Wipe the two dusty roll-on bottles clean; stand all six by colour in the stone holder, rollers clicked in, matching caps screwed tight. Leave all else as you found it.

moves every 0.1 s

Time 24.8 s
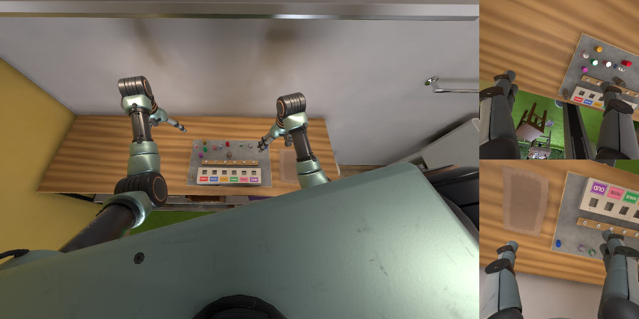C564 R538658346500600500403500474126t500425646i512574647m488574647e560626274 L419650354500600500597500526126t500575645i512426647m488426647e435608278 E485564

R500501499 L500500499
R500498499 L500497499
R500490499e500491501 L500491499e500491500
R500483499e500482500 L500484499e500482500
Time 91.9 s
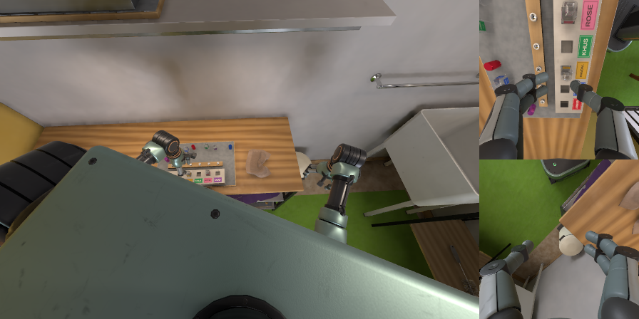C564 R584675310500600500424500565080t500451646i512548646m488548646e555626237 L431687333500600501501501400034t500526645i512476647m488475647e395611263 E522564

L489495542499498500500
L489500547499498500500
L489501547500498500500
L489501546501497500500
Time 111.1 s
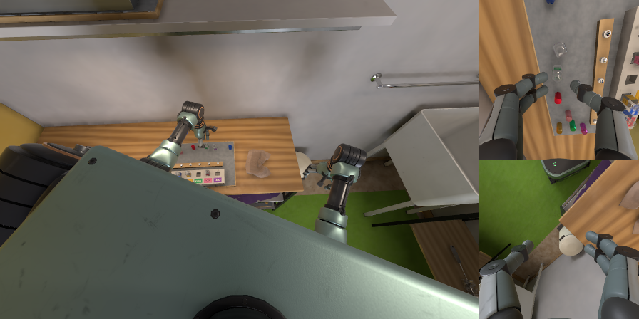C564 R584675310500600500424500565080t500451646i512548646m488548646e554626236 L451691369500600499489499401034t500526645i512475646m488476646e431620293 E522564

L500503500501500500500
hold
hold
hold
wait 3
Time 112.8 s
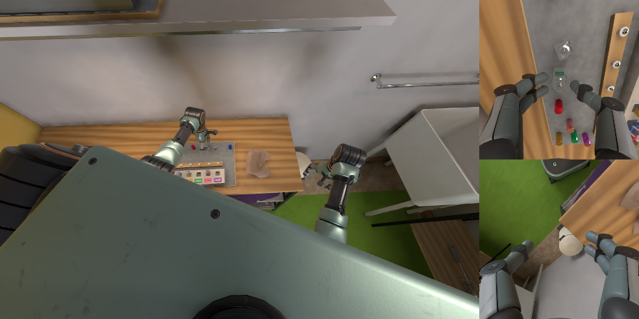C564 R584675310500600500424500565080t500451646i512548646m488548646e555626236 L451700370500600499492499400034t500526645i512475646m488476646e434620295 E522564

hold
hold
hold
Lt500497500i500504500m500503500
Lt500496500i500505500m500504500
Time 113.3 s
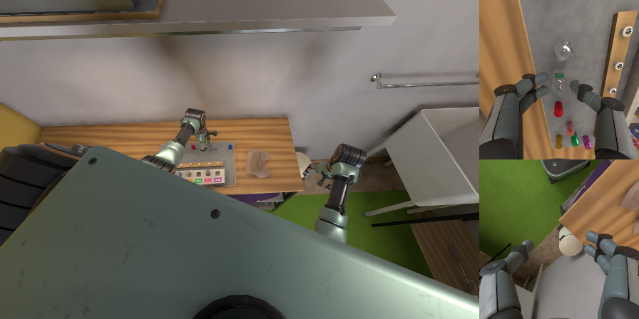C564 R584675310500600500424500565080t500451646i512548646m488548646e555626236 L451701370500600500492500400033t500526645i512476646m488476646e434620295 E522564

Lt500496500
Lt500496500i500505500m500504500
Lt500496500i500505500m500504500
Lt500496500i500505500
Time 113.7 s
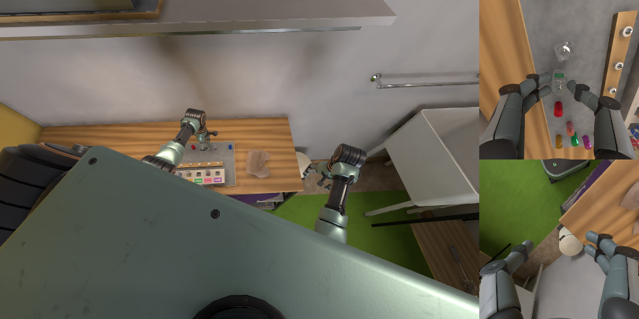C564 R584675310500600500424500565080t500451646i512548646m488548646e555626236 L451701370500600500492500400022t500521645i512482647m488481646e434620295 E522564

Lt500496500i500505500m500504500
Lt500501500i500501500m500504500
Li500499500
Lm500504500
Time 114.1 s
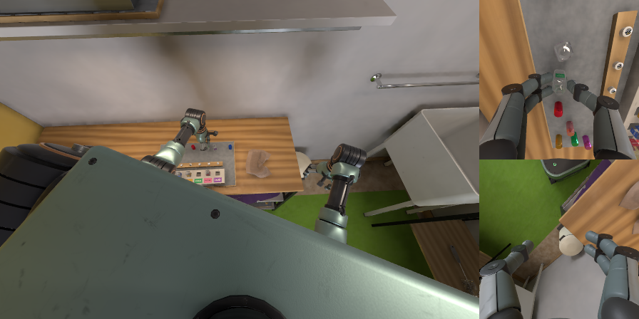C564 R584675310500600500424500565080t500451646i512548646m488548646e555626236 L451701370500600500492500400020t500520645i512483647m488484646e434620295 E522564

Lt500496499i500504499m500501500
Lt500491498i500507498m500503499
Lt500493498i500506498
Lt500493498i500506498m500504498
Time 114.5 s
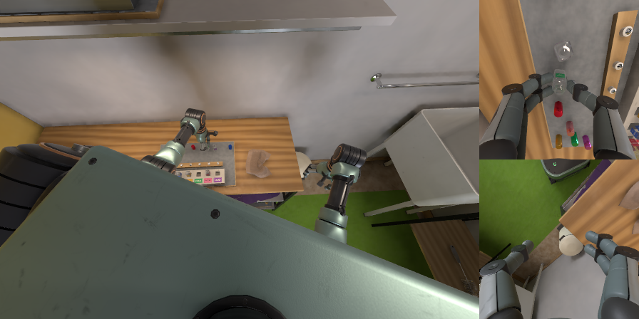C564 R584675310500600500424500565080t500451646i512548646m488548646e555626236 L451701370500600500492500400017t500518645i512484647m488485646e434620295 E522564

Lt500493498i500507498m500506498
Lt500492497i500508497
Lm500506498
L500499499t500491497
L500487499
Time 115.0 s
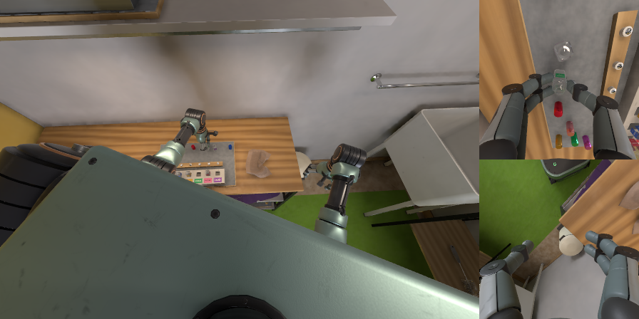C564 R584675310500600500424500565080t500451646i512548646m488548646e555626236 L451701370500600500492500400016t500518645i512484646m488486646e434620295 E522564

L499476497
L497473484501498500500
L494478468500496500500
L493488455500494500500t500490496i500509497m500507497
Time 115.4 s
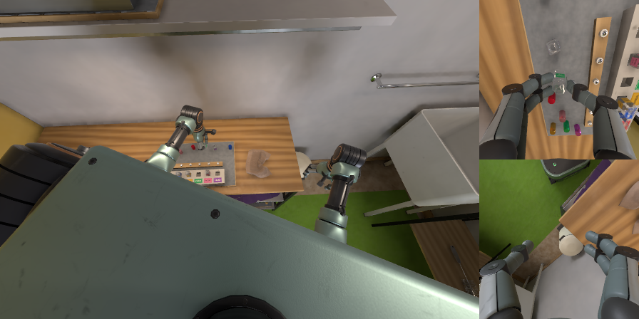C564 R584675310500600500424500565080t500451646i512548646m488548646e555626236 L450691363500600500494500400016t500518645i512484646m488486646e427622287 E522564

L491496448500493500500t500488496i500510497m500508497
L491500447500493500500i500511497
L491501447499493500500i500511496m500508497
L492502449499493500500
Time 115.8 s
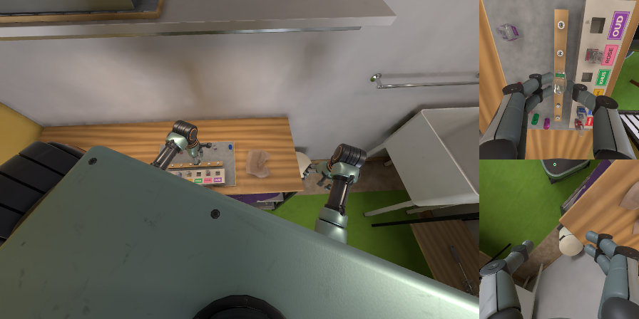C564 R584675310500600500424500565080t500451646i512548646m488548646e555626236 L446689341500600500505500400016t500518645i512484647m488486646e415622268 E522564

L493504454500494500500
L495509469500496500500
L498514487t500492497i500508497m500505498
L500515497
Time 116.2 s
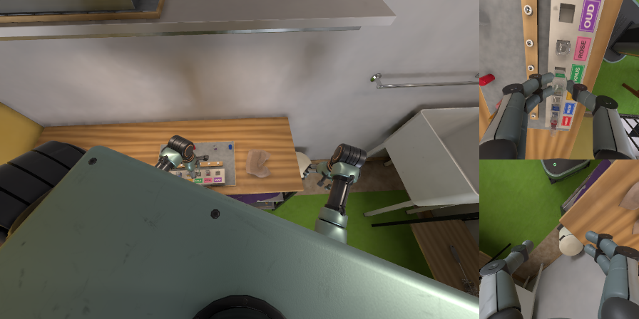C564 R584675310500600500424500565080t500451646i512548646m488548646e555626237 L444693328500600500511500401016t500518645i512485647m488486646e411620258 E522564

L500511500
L500506499
hold
L500501499
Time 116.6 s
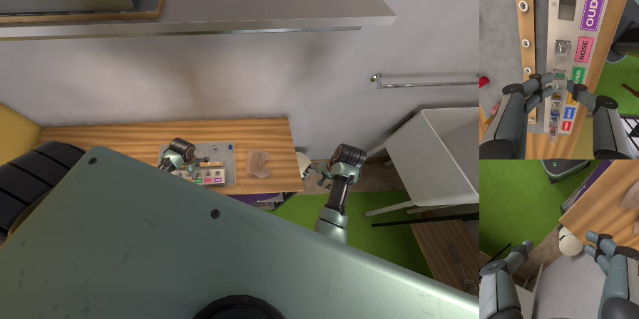C564 R584675310500600500424500565080t500451646i512548646m488548646e555626236 L444696328500600500511500401016t500518645i512484647m488486646e412621257 E522564

hold
hold
hold
L500507500
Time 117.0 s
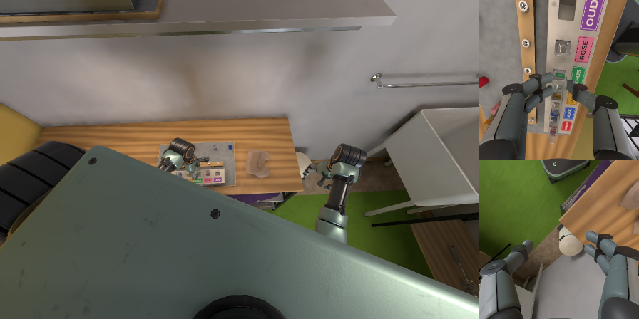C564 R584675310500600500424500565080t500451646i512548646m488548646e555626236 L444696328500600500511500401016t500518645i512484647m488486646e412621257 E522564

L500513500
L500510499
L500504499
Lt500491497
Lt500490496i500509497m500507498
Lt500492497i500508497m500505498
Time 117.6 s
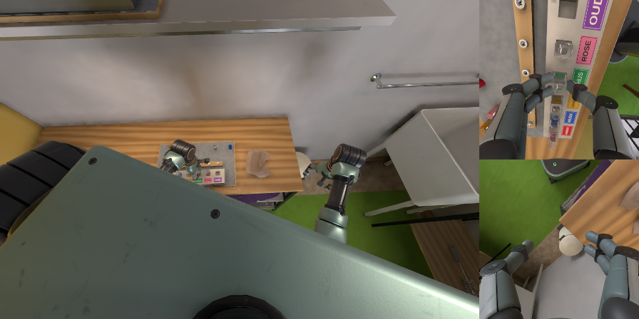C564 R584675310500600500424500565080t500451646i512548646m488548646e555626236 L444699328500600500511500401017t500518645i512484647m488485646e414622257 E522564

Lt500497499i500503499m500502499
Lt500501500i500499500m500499500
Lt500502500i500498500m500498500
Lt500503500i500497500m500496500
Lt500504500i500496500m500495500
Lt500507500i500492500m500492500
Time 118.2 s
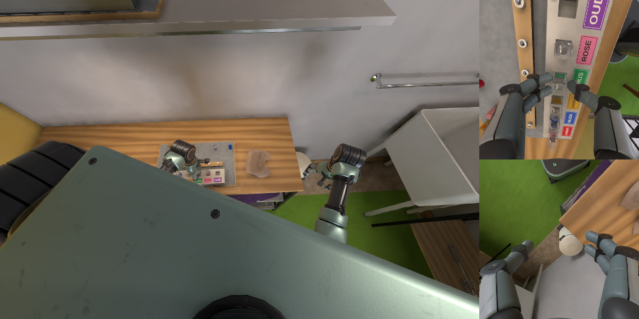C564 R584675310500600500424500565080t500451646i512548646m488548646e555626236 L444699328500600500511500401023t500521645i512481647m488482646e414622257 E522564

Lt500505500i500494500m500493501
hold
hold
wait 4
L500498500
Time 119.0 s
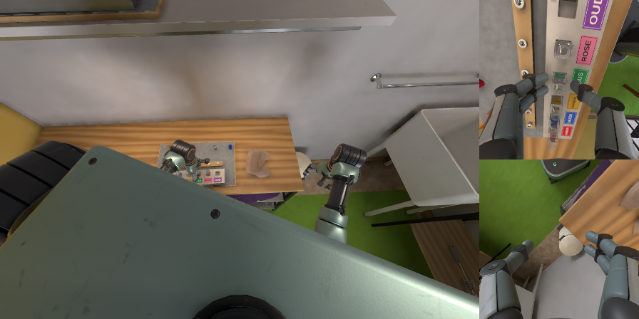C564 R584675310500600500424500565080t500451646i512548646m488548646e555626236 L444699328500600500511500401034t500526645i512475647m488475647e414622257 E522564

L500488500
L500477501
L505472510500497500500
L511474523500495500500
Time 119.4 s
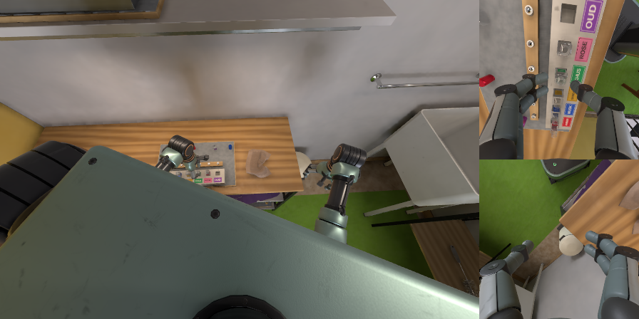C564 R584675310500600500424500565080t500451646i512548646m488548646e555626236 L445691330500600500512500401034t500526645i512475647m488475647e411621259 E522564

L518484536500492500500
L522496544499490500500
L524500549500489500500
L523501548500489500500
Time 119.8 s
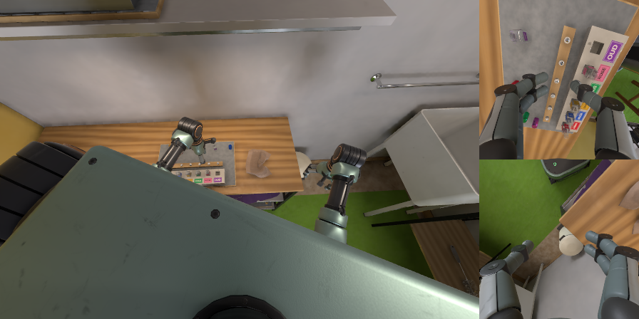C564 R584675310500600500424500565080t500451646i512548646m488548646e555626236 L452687345500600500524500403034t500526645i512475647m488475647e424624274 E522564

L523501547500490500500
L522502544501490500500
L516510533501492500500
L509517519
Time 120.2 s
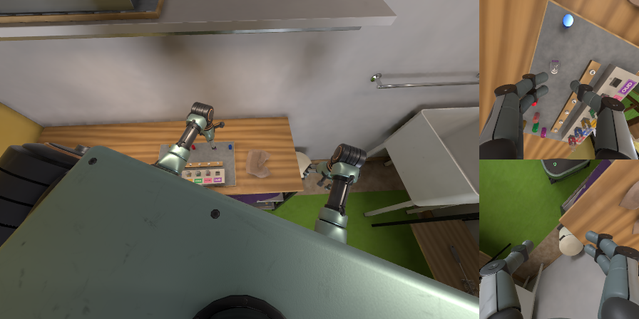C564 R584675310500600500424500565080t500451646i512548646m488548646e555626236 L462688366500600499539499408034t500526645i512475647m488475647e438623290 E522564

L504513507501498500500
hold
hold
hold
